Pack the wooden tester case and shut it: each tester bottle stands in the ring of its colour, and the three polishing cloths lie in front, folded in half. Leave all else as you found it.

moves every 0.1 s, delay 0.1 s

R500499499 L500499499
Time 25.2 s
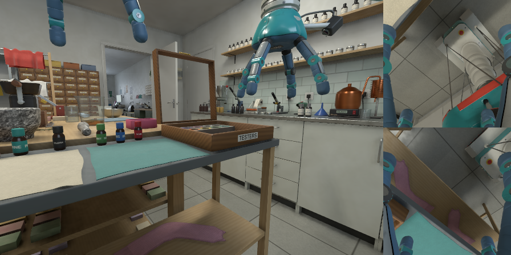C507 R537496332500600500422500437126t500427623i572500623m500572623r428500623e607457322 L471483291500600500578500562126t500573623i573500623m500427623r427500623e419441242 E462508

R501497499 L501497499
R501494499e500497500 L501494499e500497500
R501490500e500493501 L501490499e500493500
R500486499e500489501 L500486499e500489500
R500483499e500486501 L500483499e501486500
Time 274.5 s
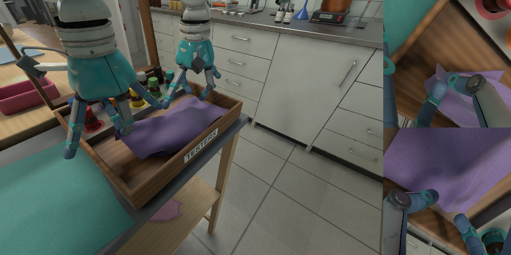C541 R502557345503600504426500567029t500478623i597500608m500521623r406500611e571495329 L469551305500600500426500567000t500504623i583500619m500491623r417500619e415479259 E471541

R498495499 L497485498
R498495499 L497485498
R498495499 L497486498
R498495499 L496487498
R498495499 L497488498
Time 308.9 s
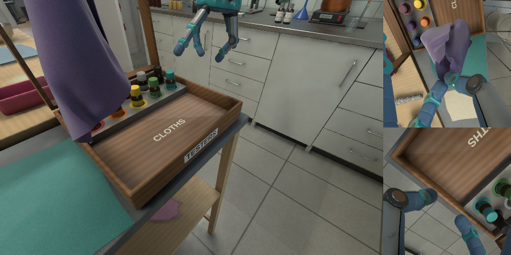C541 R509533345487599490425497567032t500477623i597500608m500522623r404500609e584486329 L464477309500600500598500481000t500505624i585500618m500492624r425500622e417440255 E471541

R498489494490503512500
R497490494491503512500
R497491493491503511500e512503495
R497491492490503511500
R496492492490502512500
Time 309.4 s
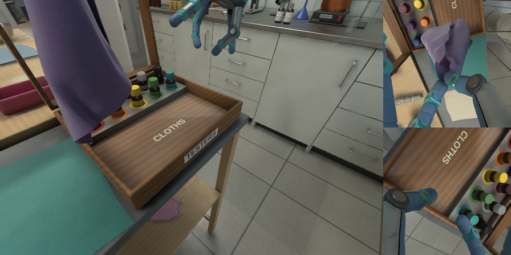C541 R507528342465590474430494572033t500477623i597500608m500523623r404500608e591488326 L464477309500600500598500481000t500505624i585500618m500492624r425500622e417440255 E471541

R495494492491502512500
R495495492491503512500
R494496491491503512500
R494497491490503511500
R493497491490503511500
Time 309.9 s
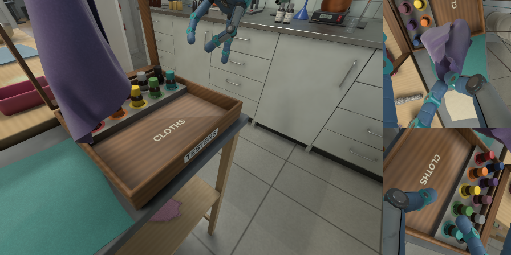C541 R503526337445574461436492576033t500477623i597500608m500523623r404500608e596494323 L464477309500600500598500481000t500505624i585500618m500492624r425500622e417440255 E471541

R493499491491503512500
R493500492491503512500
R493500492491503512500
R493501491491503512500
R493502491490502511500
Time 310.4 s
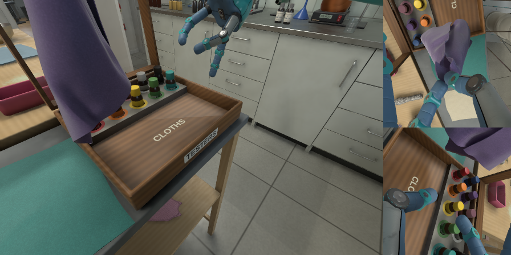C541 R499526332429552453442493581033t500477623i597500608m500523623r404500608e598503318 L464477309500600500598500481000t500505624i585500618m500492624r425500622e417440255 E471541

R492501492490502511500
R492501492491503512500
R493502492491503512500
R493502491491503512500
R492501491491503512500
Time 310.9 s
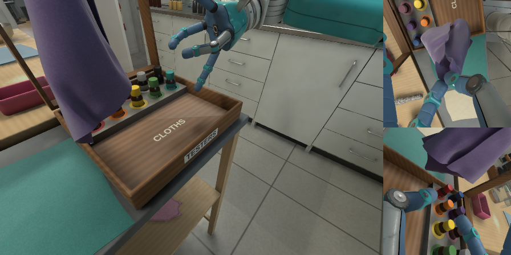C541 R494527328417523450447496585033t500477623i597500608m500523623r404500608e596518310 L464477309500600500598500481000t500505624i585500618m500492624r425500622e417440255 E471541

R492501491490503511500e495519487
R493501492491503511500
R493501492493502509500
R493501492495501506500
R495500494498501503500
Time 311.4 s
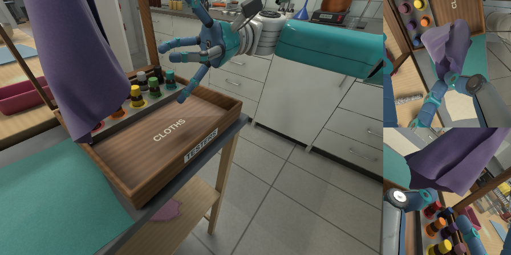C541 R490527324413502451451500587033t500477623i597500608m500523623r404500608e594526305 L464477309500600500598500481000t500505624i585500618m500492624r425500622e417440255 E471541

R497500496
R499499497500500500500
hold
R500499499
hold
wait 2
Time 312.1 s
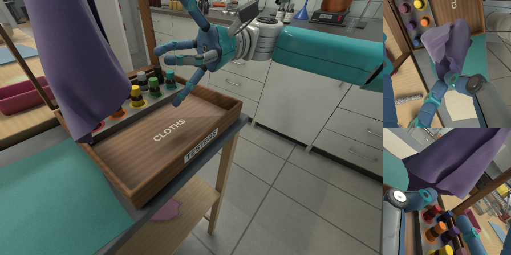C541 R489528322412500452452500588033t500477623i597500608m500523623r404500608e593528303 L464477309500600500598500481000t500505624i585500618m500492624r425500622e417440255 E471541

R499498498500501500500
R497499497500502500500
R495499496500504500500
R493499495500505500500
R492499494500506500500
R491500494500506500500
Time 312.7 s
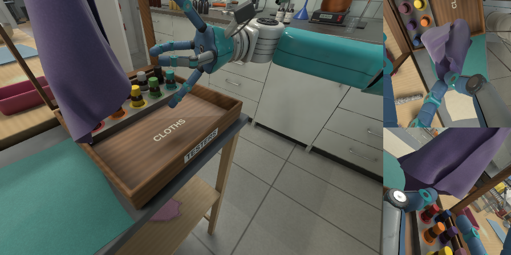C541 R486528321410500456456500590033t500477623i597500608m500523623r404500608e593529302 L464477309500600500598500481000t500505624i585500618m500492624r425500622e417440255 E471541

R491499494500507500500
R491499494500507500500
R492499494500506500500
R493499494500505500500
R494499495500504500500
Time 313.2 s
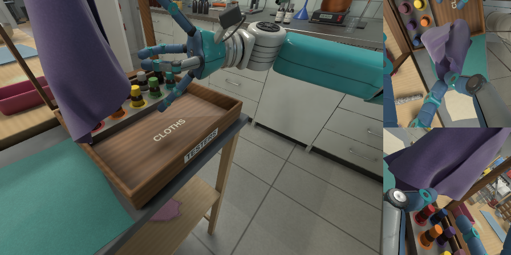C541 R481529318405500469469500595033t500477623i597500608m500523623r404500608e594531298 L464477309500600500598500481000t500505624i585500618m500492624r425500622e417440255 E471541

R496499497500503501500
hold
R500498499500501500500
hold
hold
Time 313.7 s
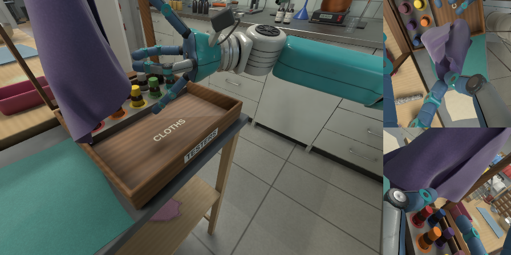C541 R479529318404500472472500596033t500477623i597500608m500523623r404500608e594532297 L464477309500600500598500481000t500505624i585500618m500492624r425500622e417440255 E471541

R499499499
R498499499
R496498499
R495498499
R494497499
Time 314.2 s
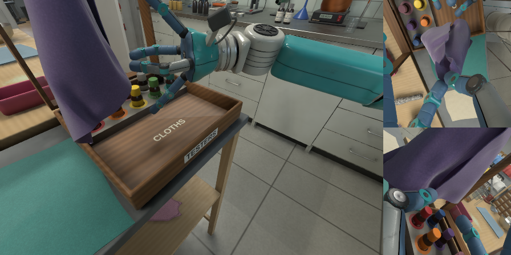C541 R478528317404500472472500596033t500477623i597500608m500523623r404500608e593532297 L464477309500600500598500481000t500505624i585500618m500492624r425500622e417440255 E471541

R493497499
R493498498
R494498496
R495498495
R495498494
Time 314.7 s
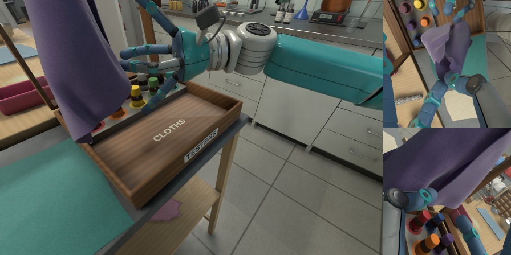C541 R474528316404500472472500596033t500477623i597500608m500523623r404500608e591532299 L464477309500600500598500481000t500505624i585500618m500492624r425500622e417440255 E471541

R495498494
R496498494
R496499494
R495499495
R494498498
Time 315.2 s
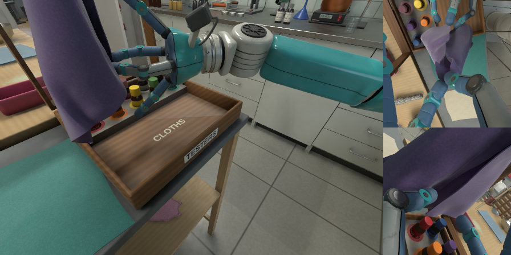C541 R471528313404500472472500596033t500477623i597500608m500523623r404500608e589533299 L464477309500600500598500481000t500505624i585500618m500492624r425500622e417440255 E471541

R494499501
R495499503
R496499503
R497498502
R498498502
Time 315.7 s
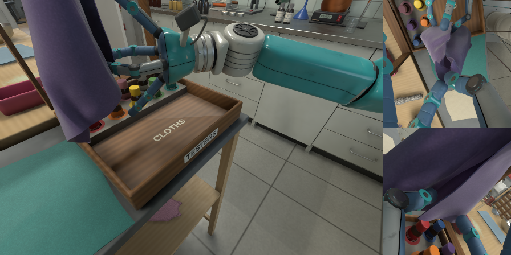C541 R468528315404500472472500596033t500477623i597500608m500523623r404500608e586533300 L464477309500600500598500481000t500505624i585500618m500492624r425500622e417440255 E471541

R500499501
hold
hold
hold
hold
hold
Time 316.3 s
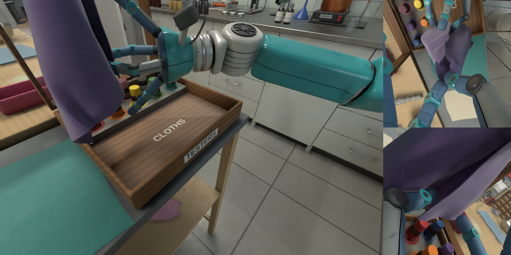C541 R468528315404500472472500596033t500477623i597500608m500523623r404500608e586533300 L464477309500600500598500481000t500505624i585500618m500492624r425500622e417440255 E471541

R501498499
R501497499t500504500m500496500
Rt500505500
Rt500505500m500495500
Rt500505500m500495500
Rt500505500m500495500
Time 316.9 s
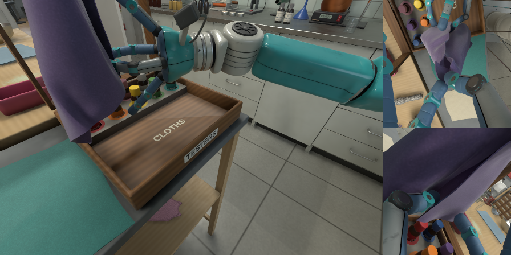C541 R468528315404500472472500596024t500482623i597500608m500519623r404500608e586533300 L464477309500600500598500481000t500505624i585500618m500492624r425500622e417440255 E471541

Rt500505500m500495500
Rt500505500m500495500
Rt500505500m500495500
Rt500505500m500495500
Rt500505500m500495500
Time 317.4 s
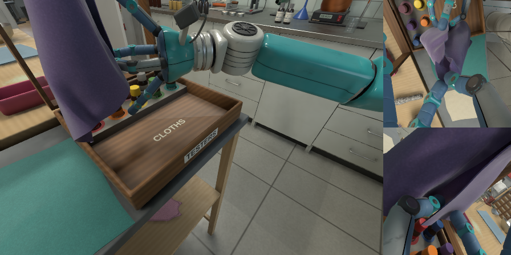C541 R468528315404500472472500596011t500488623i597500608m500513623r404500608e586533300 L464477309500600500598500481000t500505624i585500618m500492624r425500622e417440255 E471541

Rt500505500m500495500
Rt500505500m500494500
Rt500505500m500494500
Rt500506499m500493501
Rt500507499m500491500
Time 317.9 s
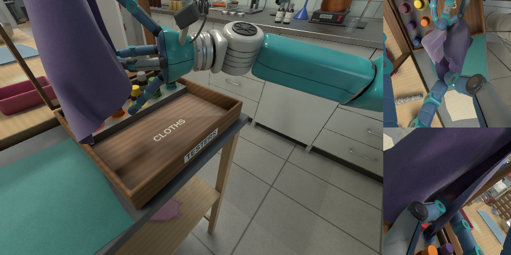C541 R468528315404500472472500596000t500494624i597500608m500508625r404500608e586533300 L464477309500600500598500481000t500505624i585500618m500492624r425500622e417440255 E471541

Rt500508496i499500501m500486496
Rt500518489i496500504m500472483r504500503
Rt500527480i495500504m500459469r505500504
Rt500530476i495500504m500455462r505500504
Ri495500504r505500504
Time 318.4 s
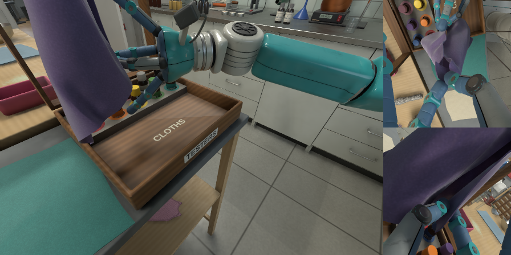C541 R468528315404500472472500596000t500495625i594500611m500506627r406500611e586533300 L464477309500600500598500481000t500505624i585500618m500492624r425500622e417440255 E471541

Ri495500504r505500504
Ri495500504m500456462r505500504
Ri494500504r506500504
Ri495500504r506500504
Rr506500503
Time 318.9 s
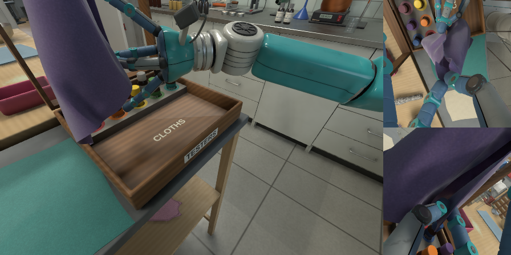C541 R468528315404500472472500596000t500495625i587500616m500506628r413500616e586533300 L464477309500600500598500481000t500505624i585500618m500492624r425500622e417440255 E471541

Ri496500502r506500503
Ri498500501r505500503
R501498500r506500503
R503498502501499498500i498500501e503493507 L500499499501501500500
R505498504501498496500r503500501e505488512 L500500499501502500500
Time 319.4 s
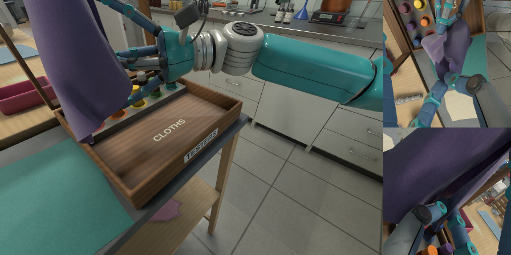C541 R468527315404500472472500596000t500495625i582500619m500506628r422500621e586533300 L464477309500600500598500481000t500505624i585500618m500492624r425500622e417440255 E471541

R507498507502497493500 L500501499501503500500
R510497510503496491500i498500501 L501502498502503499500
R512496511504496490500i498500501 L501503498502503499500
R512496512504495489500i498500501 L501503498502504499500
R512495512504495488500i498500501 L501503498502504499500
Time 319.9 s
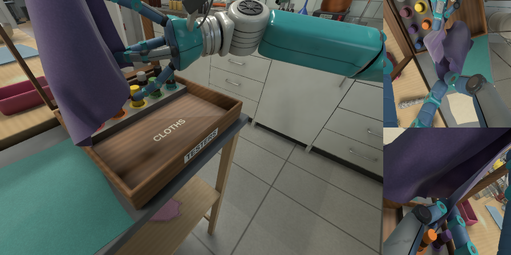C541 R473527320406514468467500594000t500495625i579500620m500506628r425500622e590523309 L464478308501600502597499476000t500505624i585500618m500492624r425500622e415441255 E471541

R512494512505495488500 L501503499502504499500
R512493512505495488500 L501503498502504499500
R512493512505495488500i499500500 L501503498503504499500
R511492511505495488500 L501503498503504499500
R511491511506495489500i499500500 L500503498502504499500
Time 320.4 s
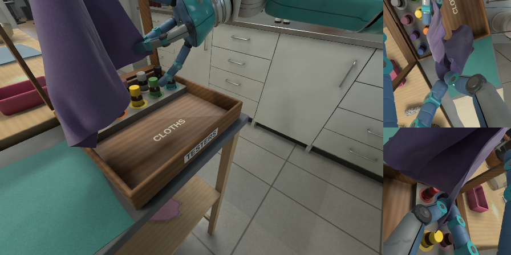C541 R479525327416538462459500591000t500495625i577500621m500506628r425500622e591509318 L465481308503600507595499469000t500505624i585500618m500492624r425500622e412443254 E471541

R511491511506495489500i498500501 L500503499502504499500
R510490510506495489500 L501503499502504499500
R510490509506495489500 L501503498502504499500
R510490509506495489500 L501503498502504499500
R509489509506495489500 L501503498502504499500
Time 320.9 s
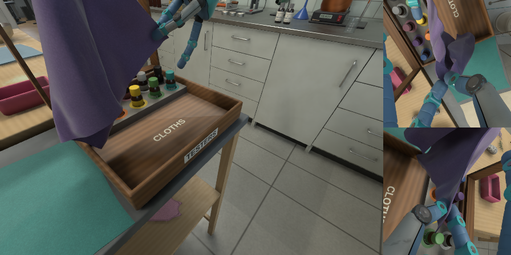C541 R485521333429558460450500587000t500495625i575500622m500506628r425500622e589496325 L465483308506599510592498462000t500505624i585500618m500492624r425500622e409445254 E471541

R509488509507495489500 L501503498502504499500
R508488508507495489500 L500503498503504499500
R508487507507495489500 L501503498503504499500
R507487507508495490500 L501503498502504499500
R507486507508495490500 L501503498502504499500
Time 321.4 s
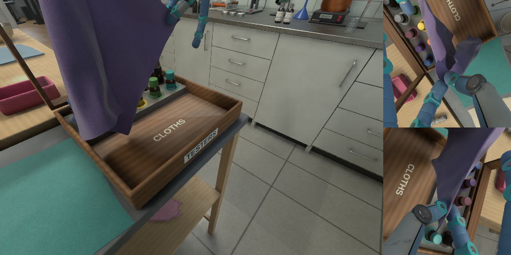C541 R491515338447576462443500582000t500495625i575500622m500506628r425500622e584485329 L465486307509599514589499455000t500505624i585500618m500492624r425500622e407447253 E471541

R507486506508496490500 L501503499502504499500
R506486505508496490500 L500503499502504499500
R506486504508495490500 L500503498502504499500
R505485503508495490500 L501503498502504498500
R504484503508495490500 L501504498502504499500
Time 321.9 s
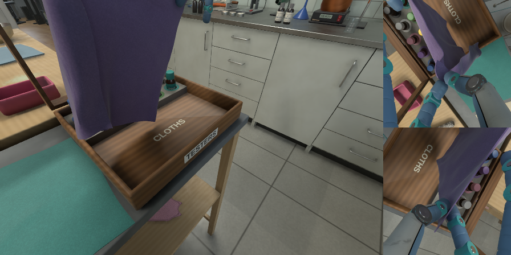C541 R494509342465589471436500577000t500495625i575500622m500506628r425500622e579476331 L465488307512598517585499448000t500505624i585500618m500492624r425500622e404449252 E471541

R504484503508495491500t500528478m500458463 L501503498503504499500
R504484502509495491500 L501503498503504499500
R504484501509495491500e489481501 L501503498502504499500
R503484500509495491500e490480500 L501503498502504499500
R502484500509495491500 L501503498502504499500
